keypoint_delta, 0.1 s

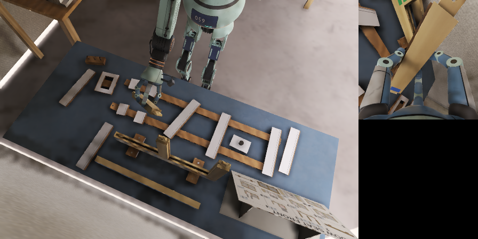R -119 834 423, -30 59 -74, -82 -56 -11, 52, tips 0 -41 155, 26 16 147, -27 16 147. Base. Camera 1026, 3 92 38, 100 -3 0

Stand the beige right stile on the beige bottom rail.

R469495486480448465498476496t500513499i500493499m500494499
